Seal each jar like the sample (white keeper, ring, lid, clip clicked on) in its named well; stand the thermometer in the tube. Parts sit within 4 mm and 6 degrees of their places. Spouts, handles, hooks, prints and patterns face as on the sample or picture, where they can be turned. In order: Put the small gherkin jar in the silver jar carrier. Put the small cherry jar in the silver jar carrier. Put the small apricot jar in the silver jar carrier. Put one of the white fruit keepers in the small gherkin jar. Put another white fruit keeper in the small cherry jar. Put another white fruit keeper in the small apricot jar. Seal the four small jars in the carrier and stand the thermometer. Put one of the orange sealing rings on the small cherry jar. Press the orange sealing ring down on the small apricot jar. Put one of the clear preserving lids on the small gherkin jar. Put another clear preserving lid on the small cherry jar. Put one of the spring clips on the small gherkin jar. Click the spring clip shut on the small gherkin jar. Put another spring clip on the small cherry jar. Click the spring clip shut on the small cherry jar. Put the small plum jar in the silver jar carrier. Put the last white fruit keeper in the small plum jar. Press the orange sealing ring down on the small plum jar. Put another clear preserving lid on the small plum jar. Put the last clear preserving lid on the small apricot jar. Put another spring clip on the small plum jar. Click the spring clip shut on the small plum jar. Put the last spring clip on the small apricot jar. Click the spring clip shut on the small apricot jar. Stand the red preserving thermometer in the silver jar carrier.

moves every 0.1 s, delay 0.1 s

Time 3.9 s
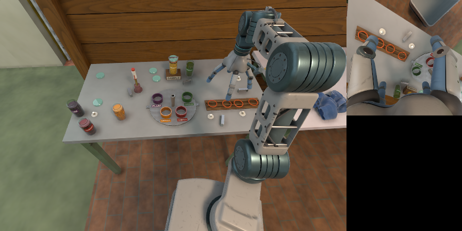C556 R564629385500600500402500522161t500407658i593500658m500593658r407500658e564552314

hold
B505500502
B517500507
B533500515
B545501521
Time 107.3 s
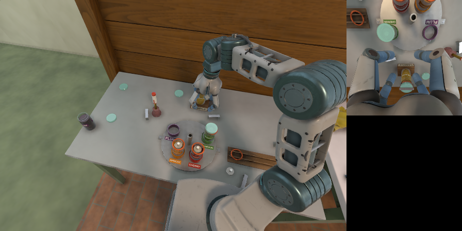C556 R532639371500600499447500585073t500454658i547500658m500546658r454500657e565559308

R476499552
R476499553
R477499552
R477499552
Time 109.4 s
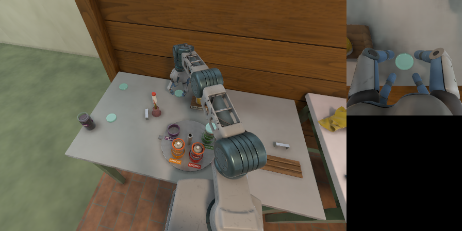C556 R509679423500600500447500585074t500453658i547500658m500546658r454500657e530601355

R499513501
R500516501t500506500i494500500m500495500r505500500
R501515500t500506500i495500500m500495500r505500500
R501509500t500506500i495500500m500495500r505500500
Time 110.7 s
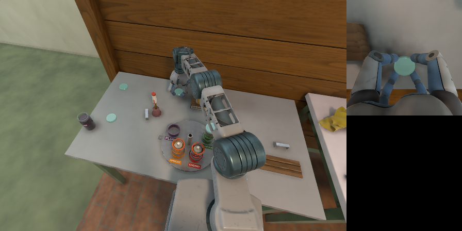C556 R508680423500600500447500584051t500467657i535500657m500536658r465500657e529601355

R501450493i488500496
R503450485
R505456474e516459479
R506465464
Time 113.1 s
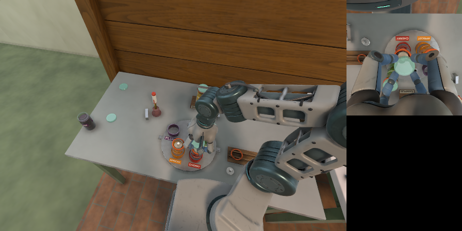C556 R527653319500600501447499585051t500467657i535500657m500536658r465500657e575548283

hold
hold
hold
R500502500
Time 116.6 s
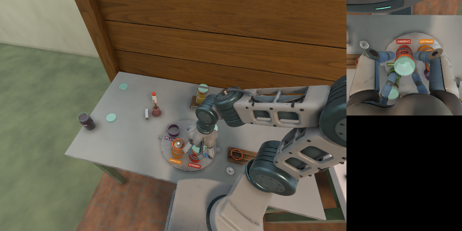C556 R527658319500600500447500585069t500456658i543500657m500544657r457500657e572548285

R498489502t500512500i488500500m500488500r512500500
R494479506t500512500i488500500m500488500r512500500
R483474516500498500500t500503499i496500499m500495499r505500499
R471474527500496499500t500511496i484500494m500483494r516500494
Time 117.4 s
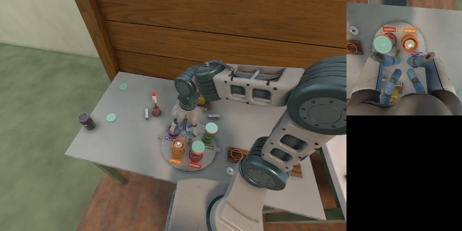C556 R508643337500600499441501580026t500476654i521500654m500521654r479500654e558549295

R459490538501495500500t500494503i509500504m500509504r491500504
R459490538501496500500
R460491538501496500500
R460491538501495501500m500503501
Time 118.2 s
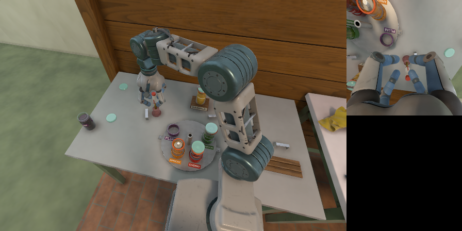C556 R473636369501600499430501572040t500470657i529500657m500529657r471500657e525561320

R467522532501495501500
R474537524501496500500
R484548514501496500500
R493553507501495501500
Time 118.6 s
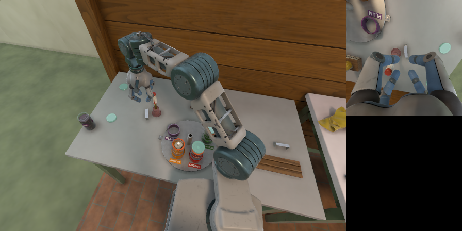C556 R462650379501600499426501567040t500470657i529500657m500529657r471500657e512573330

R498555503501496501500
R500554500501496501500
R501544499501497501500
R502532499501498500500
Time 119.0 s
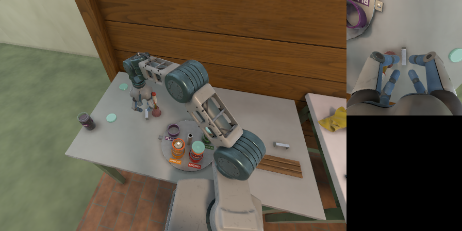C556 R461672380500600500422501562040t500470657i529500657m500529657r471500657e509580333

R501517499
hold
hold
hold
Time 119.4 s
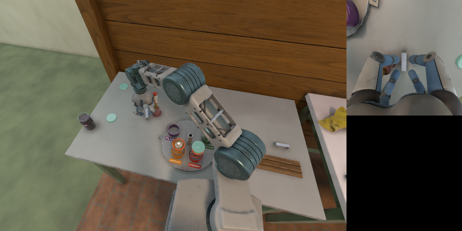C556 R461676380501600500421501562040t500470657i529500657m500529657r471500657e508582333

R499503501500500494500
R498507502501501489500
R497512500501501491500
R500513499
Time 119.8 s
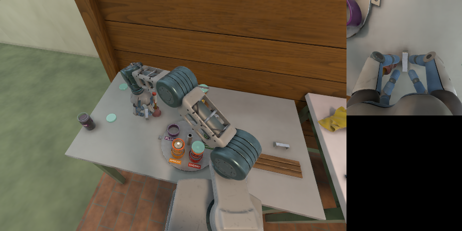C556 R461679380512599501422509562040t500470657i529500657m500529657r471500657e501586333

R502508500
hold
hold
hold
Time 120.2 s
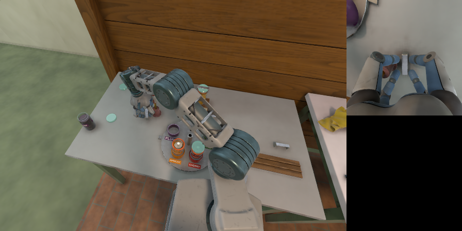C556 R461681380512599501422509563040t500470657i529500657m500529657r471500657e500587333

hold
hold
hold
Rt500505500i495500500m500495500r505500500
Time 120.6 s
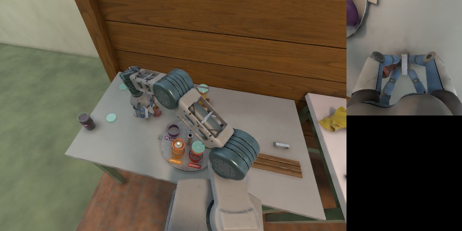C556 R461681380512599501422509563040t500470657i529500657m500529657r471500657e500587333

hold
Rt500505500i495500500m500495500r505500500
Rt500505500i495500500m500495500r505500500
Rt500505500i495500500m500495500r505500500
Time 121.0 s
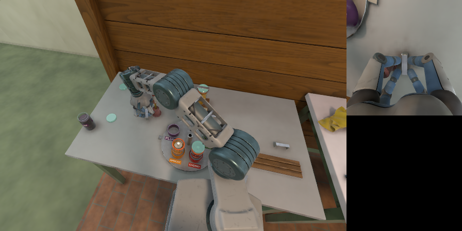C556 R461681380512599501422509563028t500477657i524500657m500524657r476500657e500587333

Rt500505500i495500500m500495500r505500500
Rt500505500i495500500m500495500r505500500
Rt500501499i498500499m500498499r502500499
Rt500504497i493500496m500493496r507500496
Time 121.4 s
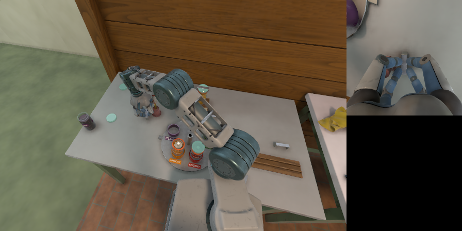C556 R461681380512599501422509563021t500480658i520500658m500520658r480500658e500587333

Rt500505497i492500496m500492496r508500496
Rt500505498
hold
Rt500503499i495500498m500495498r506500498
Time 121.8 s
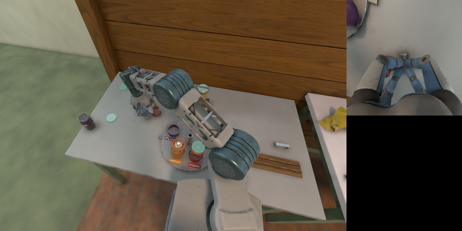C556 R461681380512599501422509563014t500483656i516500656m500516656r483500656e500587333

Rt500504498i494500497m500494497r507500497
Rt500505498i493500497m500493497r508500496
Ri492500496m500492496r509500495
R501501500t500506497i492500496m500492496r510500495
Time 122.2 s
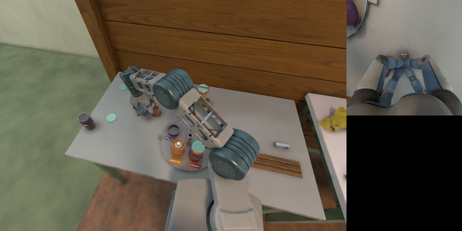C556 R461681380512599501422509563012t500483656i514500655m500514655r483500656e500587333

Rt500507497i491500496m500491496r511500495
Ri491500495m500491495r512500493
hold
R500498500
R500493500
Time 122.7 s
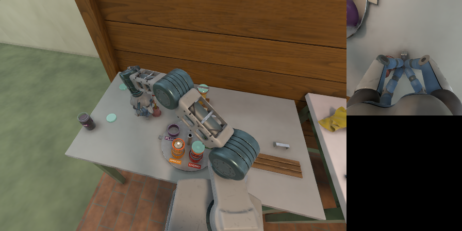C556 R461681380512599501422509563011t500484656i514500655m500514655r483500656e500587333

R497485500500500502500t500506497i493500496m500493496r510500495
R493479499500500505500t500504498i495500498m500495498r507500497
R491473499499500507500
R492470499499500508500
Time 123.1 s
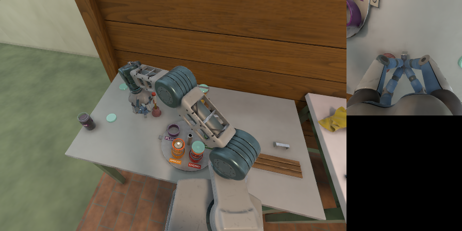C556 R459672380506600501422504562012t500484656i514500655m500514655r483500656e503583332

R494470499499500507500i494500497r508500496e516489499
R498472499i495500497
R500468500499496501500t500505498i493500497m500494497r509500496
R499459500500490500500t500504498i495500497m500495497r508500496
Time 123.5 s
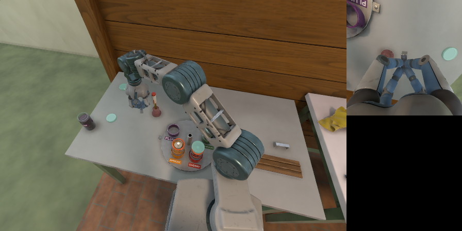C556 R457659380500600500421500561012t500484656i514500655m500514655r483500656e508578331

R502451499500486500500i494500497m500494497
R508448497500484500500t500505498
R517453493500484500500t500506497i493500496m500493496r510500495
R529461488500484500500t500507497i491500496m500491496r511500494
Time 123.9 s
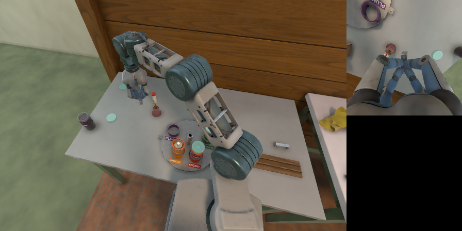C556 R460639378499600500409499542012t500484656i514500655m500514655r483500656e513570328

R540474483499484499500t500507496i491500495m500491495r512500493
R547489480499484499500r512500494
R549500479499484500500
R550505478499484500500
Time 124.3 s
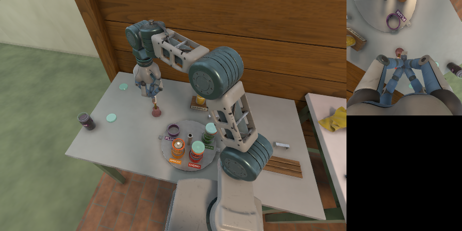C556 R479633371500600500402500519011t500484656i514500655m500514655r484500656e530560320

R550507478500484500500
R549509479500484499500
R549508479499484499500
R549508479499484500500
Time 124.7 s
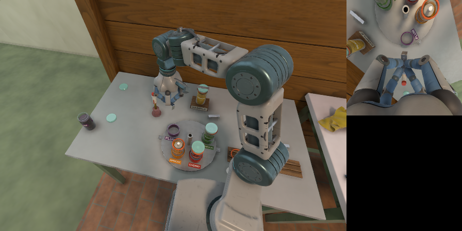C556 R500636362500600500400500495011t500484656i514500655m500514655r484500656e547554310

R549508479499484500500
R550508478500484500500
R549508478500484499500
R549508478499484499500
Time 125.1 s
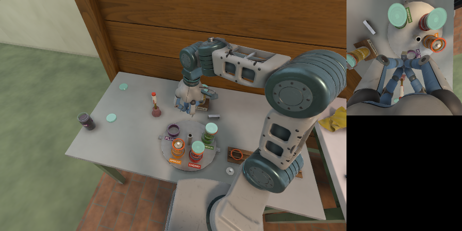C556 R518639354499600500403499474011t500484656i514500655m500514655r484500656e559551301

R548509480499484499500
R547511481500485500500
R540512482500487500500
R529514487499490500500
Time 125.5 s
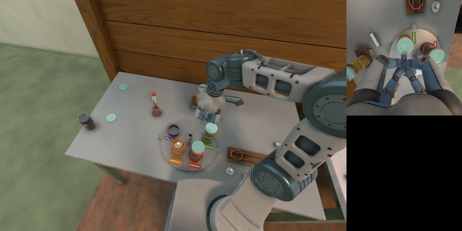C556 R540644345499600500413500451011t500484656i514500655m500514655r484500656e573548288

R517511493499494499500
R507506498
R501501499
hold
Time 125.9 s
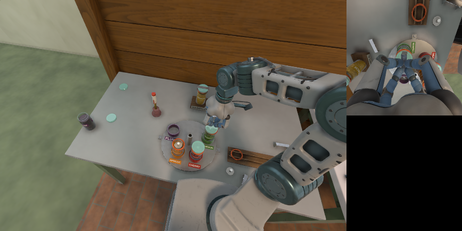C556 R545647343500600500415500447011t500484656i514500655m500514655r484500656e575548287

hold
hold
R498501500502500496500
R495502500504500491500
R493502500504499489500
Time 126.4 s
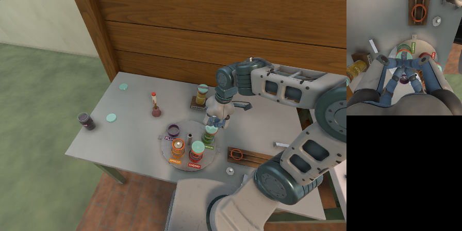C556 R544647343502600501415502447011t500484656i514500655m500514655r484500656e574548287

R494503500504499490500
R497504500503500494500
R499505500501500497500
R502504499
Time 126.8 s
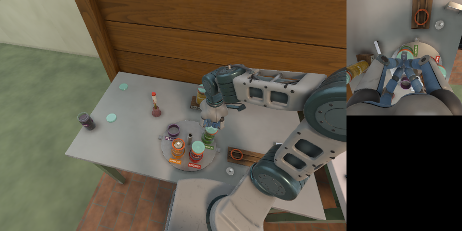C556 R543649343515599506417516447011t500484656i514500655m500514655r484500656e569548289

R504503499500500501500
R506503499501499506500
R506504499502499511500
R505505499502499510500
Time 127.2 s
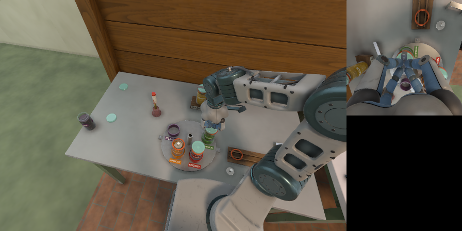C556 R544651343511599507417513446011t500484656i514500655m500514655r484500656e573548287

R503507499502500507500
R501509499
R500510499500500501500
R500507500
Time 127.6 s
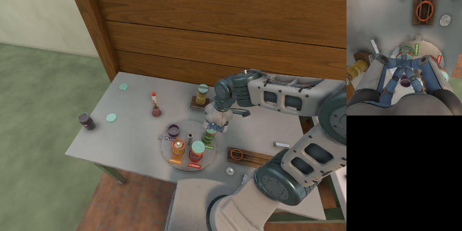C556 R545654342502600509416507446011t500484656i514500655m500514655r484500656e574548286

hold
hold
hold
hold
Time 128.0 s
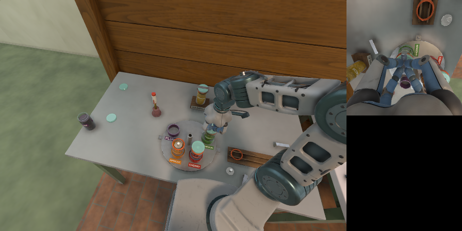C556 R545655342502600509416507446011t500484656i514500655m500514655r484500656e574548286

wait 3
Rt500506497i492500496m500492496r511500494
Rt500501499i498500499m500498499r504500497
Rt500495501i506500502m500506502r496500501
Rt500493502i509500503m500509503r493500502
Rt500492502i510500503m500511503r492500502
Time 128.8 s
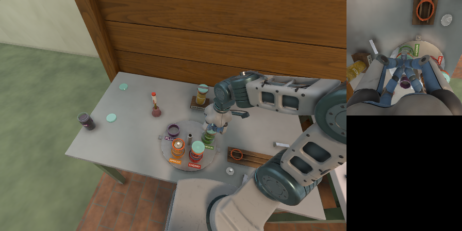C556 R545655342502600509416507446015t500481656i516500655m500515655r482500656e574548286

R500501500t500496501i510500503m500510503r495500501
R500500500t500499500i508500502m500509502r498500500
R500496500i508500502
R500494500m500506502
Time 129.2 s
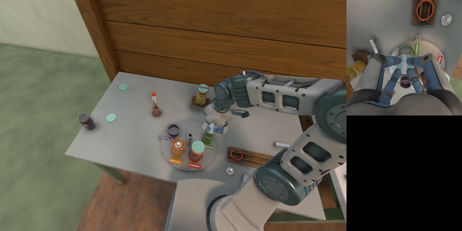C556 R545655342502600509416506446028t500476658i523500657m500523657r476500658e574548286

Ri501500500m500501500
Ri497500500m500497500
R500500500i496500499m500496499
hold
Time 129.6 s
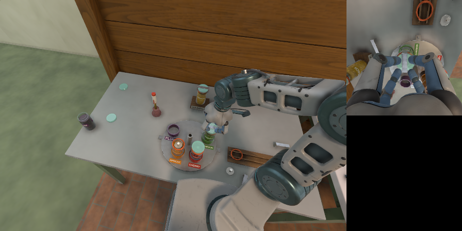C556 R545653342502600509416507446031t500476658i526500658m500526658r476500657e575548285

hold
hold
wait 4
R500499501495500501500t500505500i495500500m500495500r505500500
R500498502491500502500
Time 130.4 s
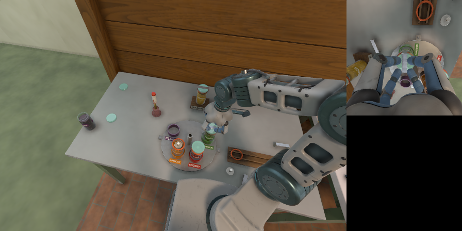C556 R545653342502600506416505446027t500477658i523500657m500523657r477500657e574548286

R500499503493500502500t500505500i495500500m500495500r505500500
Rt500505500i495500500m500495500r505500500
Rt500505500i495500500m500495500r505500500
Rt500505500i495500500m500495500r505500500
